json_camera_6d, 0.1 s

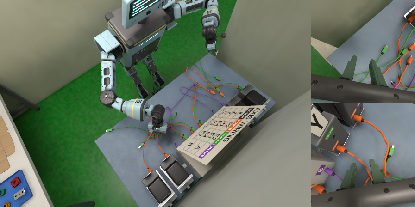R 8 223 1088, -4 83 56, -98 -15 15, 31. L 448 -381 1291, 47 47 75, -25 88 -40, 31. Base. Camera 1198, -7 -43 -90
{"right": {"position": [0.008, 0.223, 1.088], "rotation": [-0.207, 0.544, -0.813, -0.978, -0.146, 0.151], "gripper": 0.031}, "left": {"position": [0.448, -0.381, 1.291], "rotation": [0.847, 0.000, -0.532, -0.253, 0.880, -0.402], "gripper": 0.031}, "base": [0.000, 0.000, 0.000]}

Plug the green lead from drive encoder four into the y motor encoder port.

{"right": {"position": [-0.017, 0.228, 1.091], "rotation": [-0.425, 0.488, -0.763, -0.890, -0.381, 0.252], "gripper": 0.031}, "left": {"position": [0.448, -0.381, 1.291], "rotation": [0.847, 0.000, -0.532, -0.253, 0.880, -0.402], "gripper": 0.031}, "base": [0.000, 0.000, 0.000]}
